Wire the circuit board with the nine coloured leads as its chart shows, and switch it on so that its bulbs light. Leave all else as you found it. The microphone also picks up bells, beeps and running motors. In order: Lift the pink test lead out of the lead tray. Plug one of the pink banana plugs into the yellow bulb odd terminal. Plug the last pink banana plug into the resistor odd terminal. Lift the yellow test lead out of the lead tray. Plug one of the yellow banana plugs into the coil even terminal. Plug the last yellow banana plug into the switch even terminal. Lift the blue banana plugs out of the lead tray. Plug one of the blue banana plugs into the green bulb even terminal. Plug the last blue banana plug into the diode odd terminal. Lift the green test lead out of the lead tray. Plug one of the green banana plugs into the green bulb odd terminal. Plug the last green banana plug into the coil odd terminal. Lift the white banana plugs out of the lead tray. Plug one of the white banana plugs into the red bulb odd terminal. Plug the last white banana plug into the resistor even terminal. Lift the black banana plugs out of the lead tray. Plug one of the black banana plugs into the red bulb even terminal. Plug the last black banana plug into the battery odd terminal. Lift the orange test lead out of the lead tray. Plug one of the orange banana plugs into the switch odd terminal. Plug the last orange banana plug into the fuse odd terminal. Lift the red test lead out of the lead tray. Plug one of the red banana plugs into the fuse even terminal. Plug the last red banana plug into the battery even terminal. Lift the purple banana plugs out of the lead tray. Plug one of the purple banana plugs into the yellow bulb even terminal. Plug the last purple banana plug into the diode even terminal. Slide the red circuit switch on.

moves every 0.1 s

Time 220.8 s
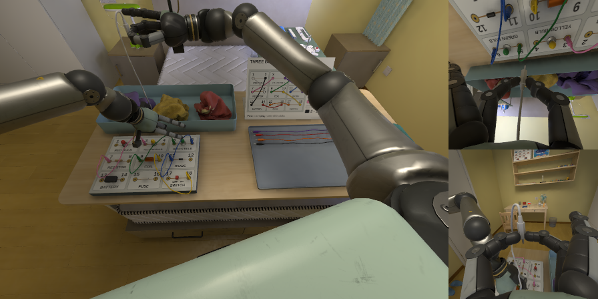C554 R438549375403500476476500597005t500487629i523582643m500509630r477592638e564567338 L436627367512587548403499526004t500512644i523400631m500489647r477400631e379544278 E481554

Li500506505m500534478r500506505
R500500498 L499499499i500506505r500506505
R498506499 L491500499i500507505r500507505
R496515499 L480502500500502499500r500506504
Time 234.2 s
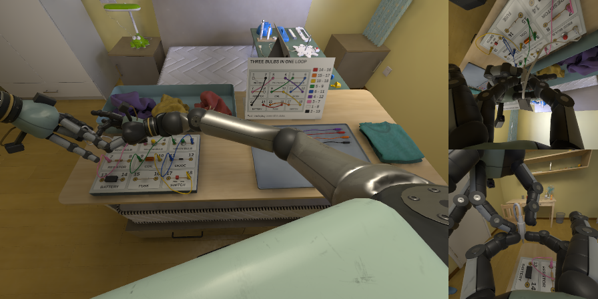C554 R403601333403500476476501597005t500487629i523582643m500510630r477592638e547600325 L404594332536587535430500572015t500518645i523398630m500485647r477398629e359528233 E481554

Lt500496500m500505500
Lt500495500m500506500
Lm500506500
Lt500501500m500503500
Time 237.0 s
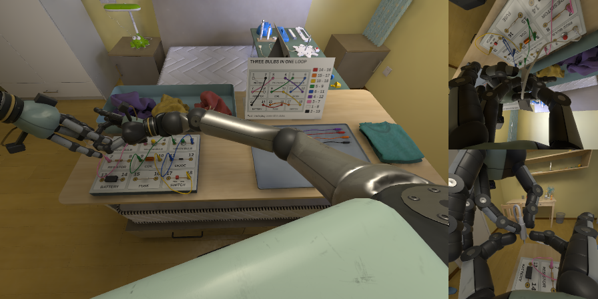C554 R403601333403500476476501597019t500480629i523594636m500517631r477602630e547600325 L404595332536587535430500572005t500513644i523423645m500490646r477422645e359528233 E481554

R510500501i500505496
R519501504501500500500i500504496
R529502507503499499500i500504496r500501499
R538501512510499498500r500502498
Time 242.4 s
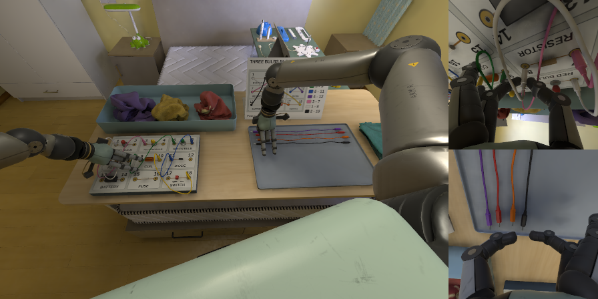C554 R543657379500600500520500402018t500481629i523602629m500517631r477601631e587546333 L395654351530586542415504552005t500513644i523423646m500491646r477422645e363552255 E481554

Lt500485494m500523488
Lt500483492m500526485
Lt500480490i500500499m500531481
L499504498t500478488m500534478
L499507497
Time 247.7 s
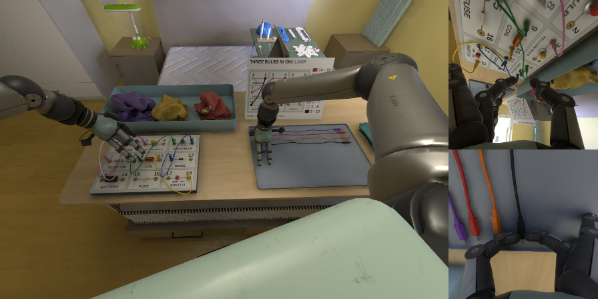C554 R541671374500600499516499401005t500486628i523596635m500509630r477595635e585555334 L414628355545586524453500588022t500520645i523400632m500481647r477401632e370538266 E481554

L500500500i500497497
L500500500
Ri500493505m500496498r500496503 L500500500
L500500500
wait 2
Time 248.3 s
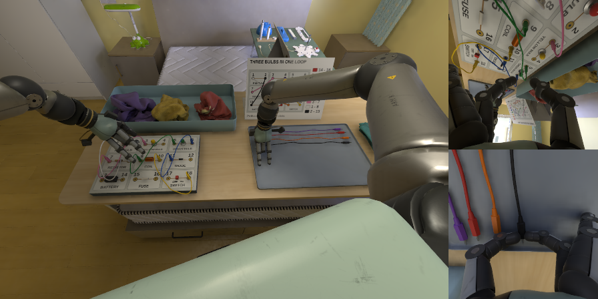C554 R541671374500600499516498401005t500487628i523595636m500509630r477595636e585555334 L414628356544586524453500588022t500521645i523398629m500481647r477401632e370538266 E481554

R500498501
R500494501502501501500
R499487501501504502500 L500499499
R498478500500508504500
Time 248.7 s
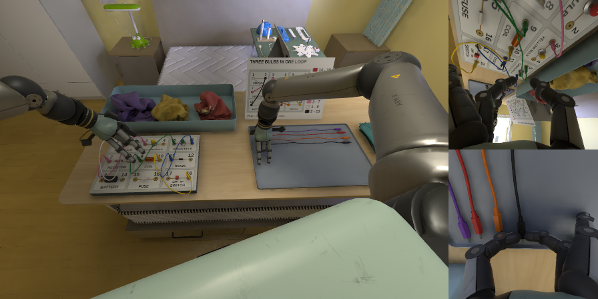C554 R541669375499600499514499401005t500487628i523590639m500509630r477592638e587553333 L414629355544586524453500588022t500521645i523398629m500481647r477401632e370538266 E481554

R496468499498516508500
R495460498495524512500
R493455499492530514500e523488488
R492454499489532514500e521490489
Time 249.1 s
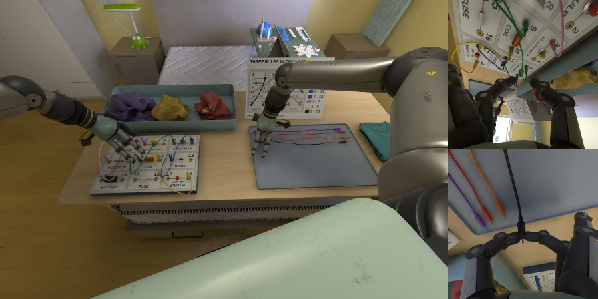C554 R538655375485599497487495401005t500487628i523588640m500509630r477591638e597549328 L414628355545586524453500588022t500521645i523398629m500481647r477401632e370538266 E482554

R490452500486533515500
R490451499483533515500
R490451500482532514500
R491453499481531513500
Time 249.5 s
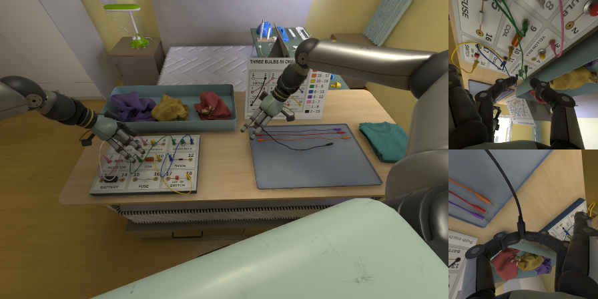C554 R533632375458590489442464427005t500487628i523588640m500509630r477591638e605547322 L414629355544586524453500588022t500521645i523398629m500481647r477401632e370538266 E481554

R491455498479529513500
R490454499477528512500
R489455499475526512500
R486455498474524511500
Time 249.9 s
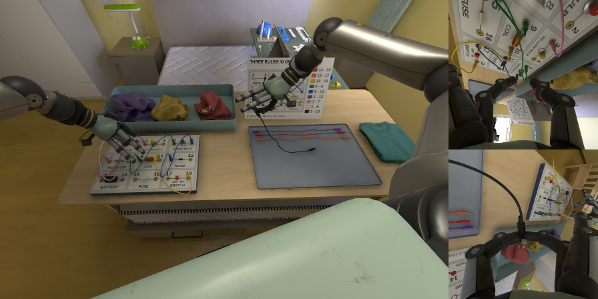C554 R529615375439578485429438466005t500487628i523588640m500509630r477591638e609548319 L414628355544586524453500588022t500521645i523398629m500481647r477401632e370538266 E481554

R483456497472523511500e501500499
R479457497471522511500
R478457497470520510500
R478457496468518510500
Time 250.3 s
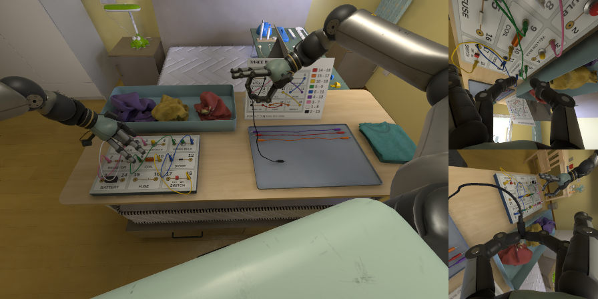C554 R519594374420557480440424526005t500487628i523588640m500509630r477591638e611549318 L414629355544586524453500588022t500521645i523398629m500481647r477401632e370538266 E481554

R478456497467516510500
R478457497466515509500
R477457496465513509500
R477457496465511509500
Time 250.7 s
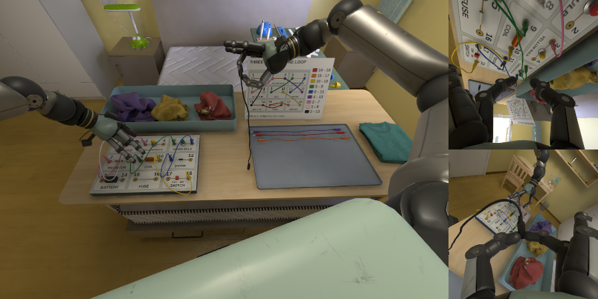C554 R509574374409534476460443572005t500487629i523588640m500509630r477591638e610555318 L414629355544586524453500588022t500521645i523398629m500481647r477401632e370538266 E481554

R477455496463509509500
R476454496461507509500
R472459497466504508500
R466466498473503507500e480522512
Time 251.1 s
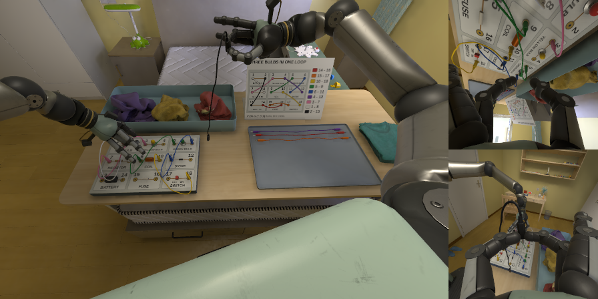C554 R498555373404509475474484595005t500487629i523588640m500509630r477591638e606565321 L414629355544586524453500588022t500521645i523398629m500481647r477401632e370538266 E481554

R456476499482502505500e474516516
R448485499491501503500
R442489500
R440492500
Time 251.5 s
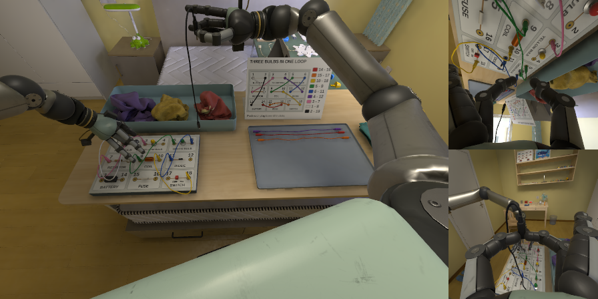C554 R480547373403500475475500597005t500487629i523588640m500509630r477591638e593569328 L414628355544586524453500588022t500521645i523398629m500481647r477401632e370538266 E481554

R440492500
R441492500
R442493500
R445493499
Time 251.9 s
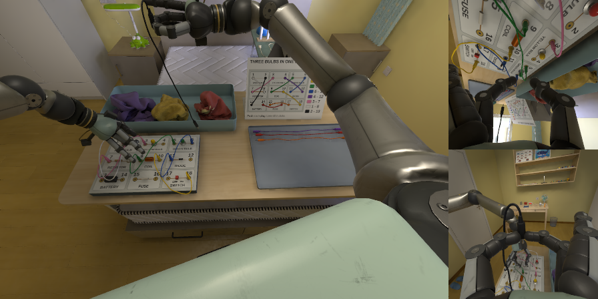C554 R451544374403500475475500597005t500487629i523588640m500509630r477591638e573567336 L414628355544586524453500588022t500521645i523398629m500481647r477401632e370538266 E481554

R457496499e465490508
R471498500500501500500
R486501500
R497502499
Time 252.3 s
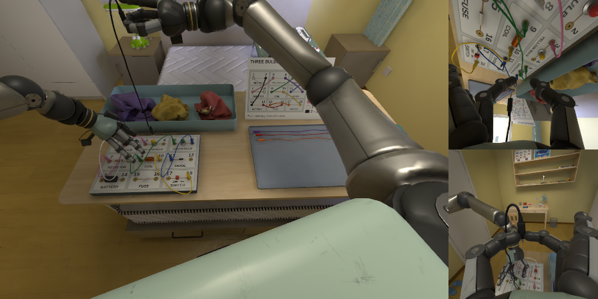C554 R438543375403500475475500597005t500487629i523588640m500509630r477591638e563564339 L414628355545586524453500588022t500521645i523398629m500481647r477401632e371538266 E481554

R502504499
R502504499
R501504499
R501504499
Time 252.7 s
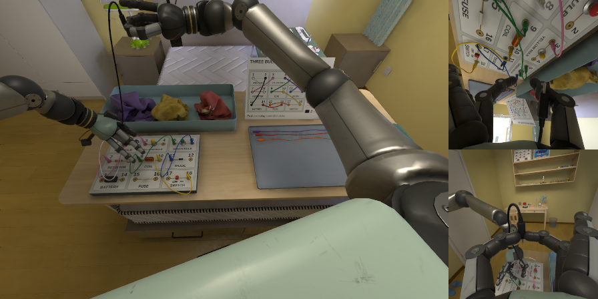C554 R437545375403500476476500597005t500487629i523588640m500509630r477591638e562566338 L414628355544586524453500588022t500521645i523398629m500481647r477401632e370538266 E481554

R501504499
R501504498
R501504498
R501504499
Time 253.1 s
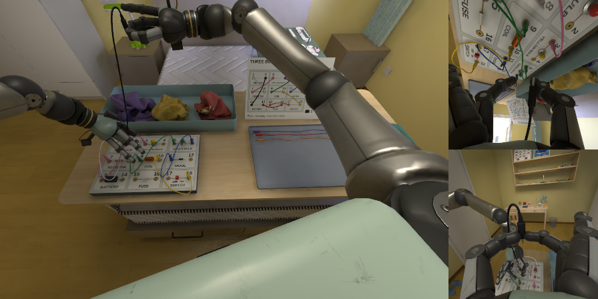C554 R437547375403500476476500597005t500487629i523588640m500509630r477591638e563567338 L414628355545586524453500588022t500521645i523398629m500481647r477401632e370538266 E481554

R501503499
R501503498
R501502498
R501501499
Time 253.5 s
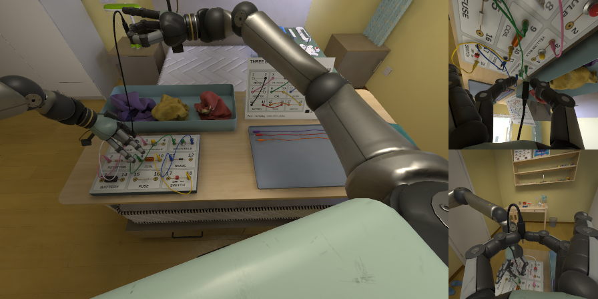C554 R437549375403500476476500597005t500487629i523588640m500509630r477591638e563568338 L414628355545586524453500588022t500521645i523398629m500481647r477401632e370538266 E481554

hold
hold
hold
hold
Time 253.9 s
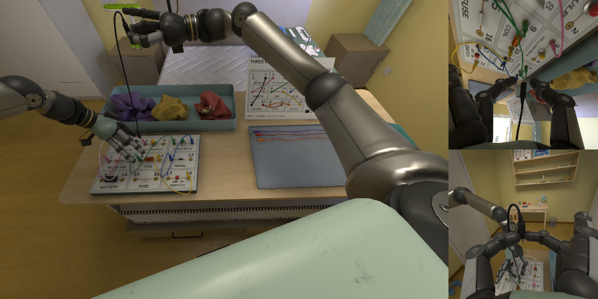C554 R437549375403500476476500597005t500487629i523588640m500509630r477591638e563568338 L414628355545586524453500588022t500521645i523398629m500481647r477401632e370538266 E481554

hold
R502499498
hold
hold
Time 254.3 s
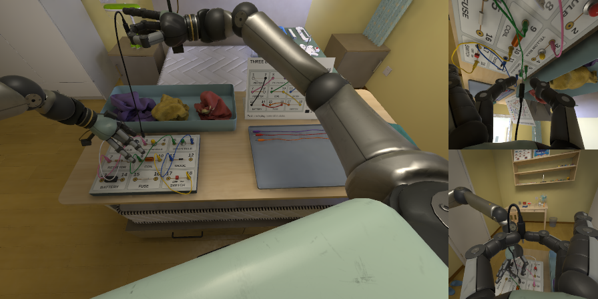C554 R438549375403500476476500597005t500487629i523588640m500509630r477591638e563568338 L414628355545586524453500588022t500521645i523398629m500481647r477401632e370538266 E481554

hold
hold
hold
hold
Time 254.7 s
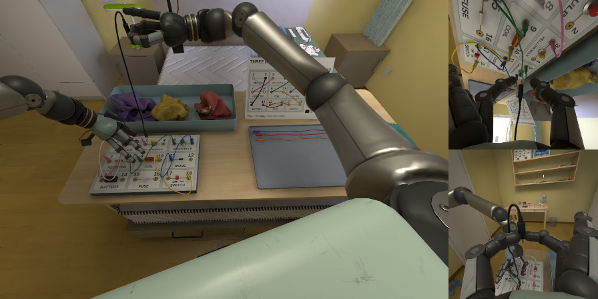C554 R438549375403500476476500597005t500487629i523588640m500509630r477591638e563568338 L414628355545586524453500588022t500521645i523398629m500481647r477401632e370538266 E481554

hold
hold
hold
hold
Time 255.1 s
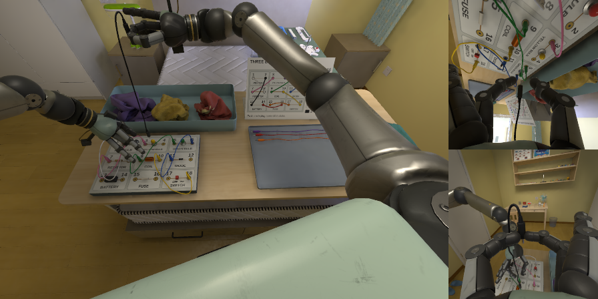C554 R438549375403500476476500597005t500487629i523588640m500509630r477591638e563568338 L414628355545586524453500588022t500521645i523398629m500481647r477401632e370538266 E481554

hold
hold
hold
hold
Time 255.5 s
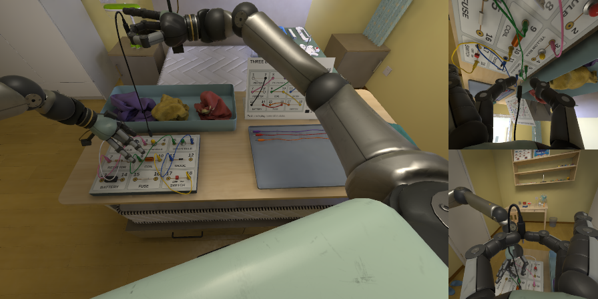C554 R438549375403500476476500597005t500487629i523588640m500509630r477591638e563568338 L414628355545586524453500588022t500521645i523398629m500481647r477401632e370538266 E481554

hold
hold
hold
hold
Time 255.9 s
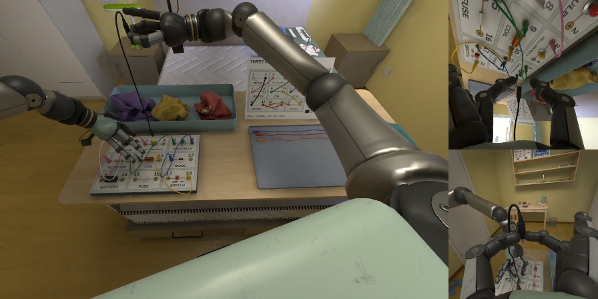C554 R438549375403500476476500597005t500487629i523588640m500509630r477591638e563568338 L414628355545586524453500588022t500521645i523398629m500481647r477401632e370538266 E481554

hold
hold
hold
hold
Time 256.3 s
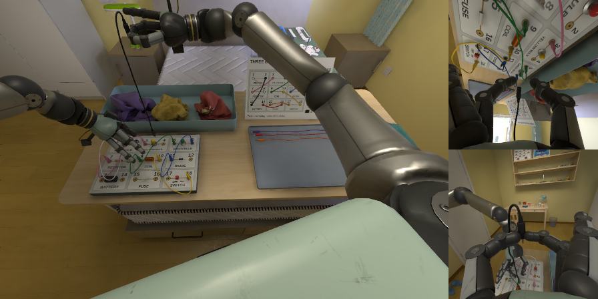C554 R438549375403500476476500597005t500487629i523588640m500509630r477591638e563568338 L414628355545586524453500588022t500521645i523398629m500481647r477401632e370538266 E481554

hold
hold
hold
hold
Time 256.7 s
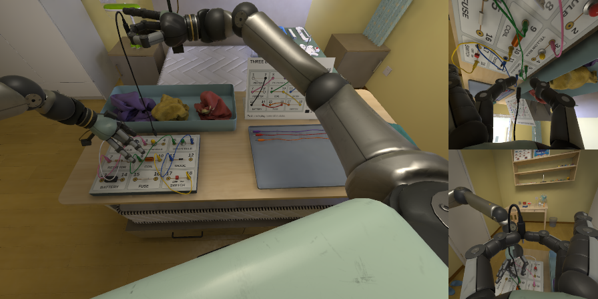C554 R438549375403500476476500597005t500487629i523588640m500509630r477591638e563568338 L414628355545586524453500588022t500521645i523398629m500481647r477401632e370538266 E481554

hold
hold
hold
hold
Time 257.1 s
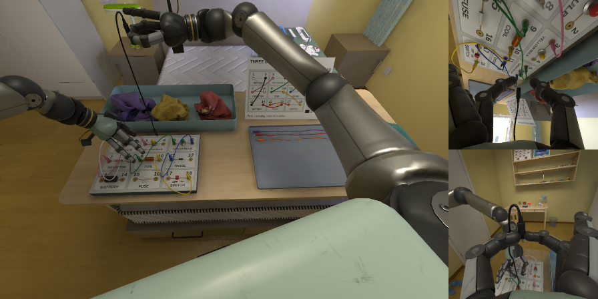C554 R438549375403500476476500597005t500487629i523588640m500509630r477591638e563568338 L414628355545586524453500588022t500521645i523398629m500481647r477401632e370538266 E481554

hold
hold
hold
hold
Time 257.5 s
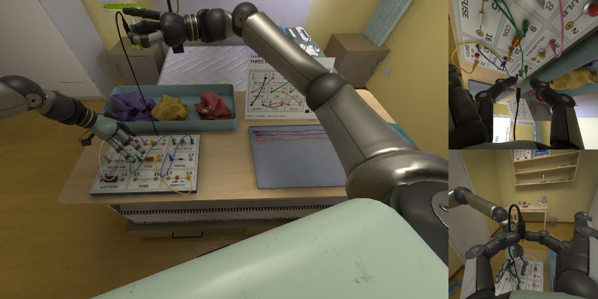C554 R438549375403500476476500597005t500487629i523588640m500509630r477591638e563568338 L414628355545586524453500588022t500521645i523398629m500481647r477401632e370538266 E481554

hold
hold
hold
Rt500504498i500499501m500496499
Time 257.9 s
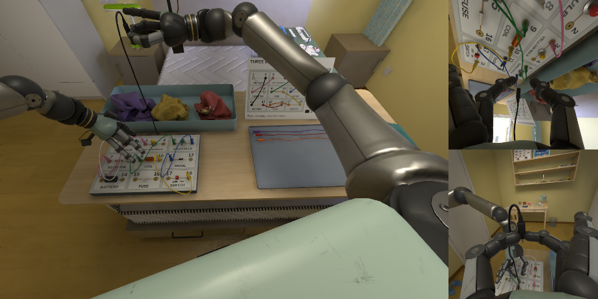C554 R438549375403500476476500597005t500487629i523588640m500509630r477591638e563568338 L414628355545586524453500588022t500521645i523398629m500481647r477401632e370538266 E481554

hold
Ri500500499
Rt500503498i500503498
hold
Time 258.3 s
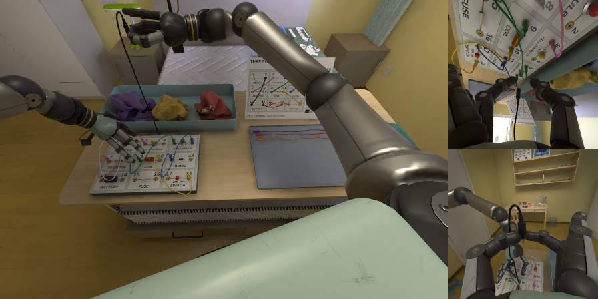C554 R438549375403500476476500597005t500487628i523587641m500510631r477591638e563568338 L414628355545586524453500588022t500521645i523398629m500481647r477401632e370538266 E481554

hold
hold
hold
hold
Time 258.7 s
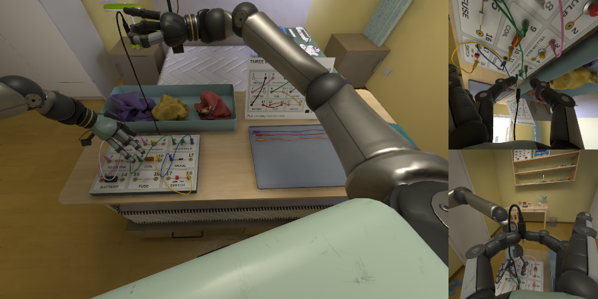C554 R438549375403500476476500597005t500487628i523591639m500509631r477591638e563568338 L414628355545586524453500588022t500521645i523398629m500481647r477401632e370538266 E481554

hold
hold
hold
hold
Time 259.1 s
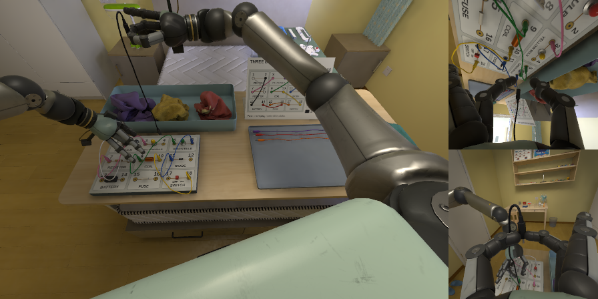C554 R438549375403500476476500597005t500487628i523591639m500509631r477591638e563568338 L414628355545586524453500588022t500521645i523398629m500481647r477401632e370538266 E481554

L501499499500499501500
L505499499499494501500t500504500m500496500
L511498499498488501500t500505500m500495500
L518498498497480502500
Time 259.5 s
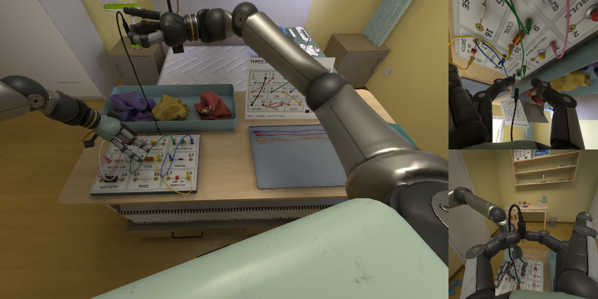C554 R438549375403500476476500597005t500487628i523591639m500509631r477591638e563568338 L417628355540588527442501581029t500524645i523398629m500477647r477401632e370538265 E481554

L524497499497473503500
L527497499497469503500e507499510
L528497499498467503500e512497516
L529497500500466502500e516496520
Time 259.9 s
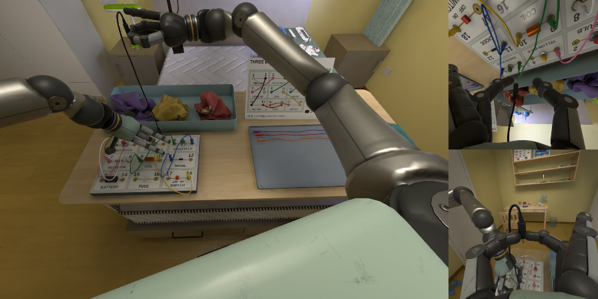C554 R438549375403500476476500597005t500487628i523591639m500509631r477591638e563568338 L427628355520590538411500546032t500525645i523398629m500476647r477401632e372537268 E481554

L529498502502465500500
L525499506503465499500
L518500509504468499500
L511500509504477499500
